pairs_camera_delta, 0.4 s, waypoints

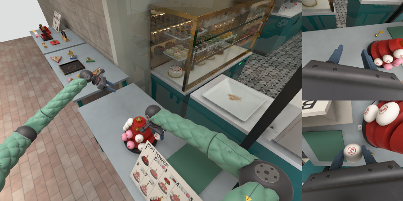R 42 216 920, 14 72 68, -73 -39 57, 53. L -282 -95 1135, 76 34 56, 23 67 -71, 56. Base. Camera 998, -1 -72 -69

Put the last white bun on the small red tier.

R: position x=-60 y=-7 z=-7 rotation rx=-2.3 ry=-6.7 rz=-25.2 grip=-10 | L: position x=+0 y=+0 z=+0 | base forward=+0 left=+0 turn_left=+0.0
